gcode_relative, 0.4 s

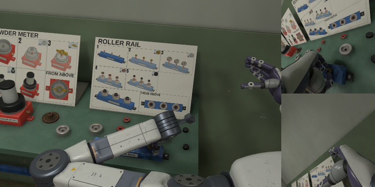R 499 -32 1180, 38 92 4, 87 -38 31, 96, tips 15 -12 123, 21 106 124, 4 106 125, -13 107 122, -28 104 102. L 434 272 911, 0 0 -100, -89 -45 0, 7, tips 18 -31 106, 18 -62 108, 7 -44 66, -10 -41 59, -21 -40 53. Base. Camera -279 346 1640, 82 -4 -57, -4 -100 2

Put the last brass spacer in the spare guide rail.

T2 G91 G1 X0.0 Y0.2 Z-3.4 A0.0 B0.0 C0.0 S4.0
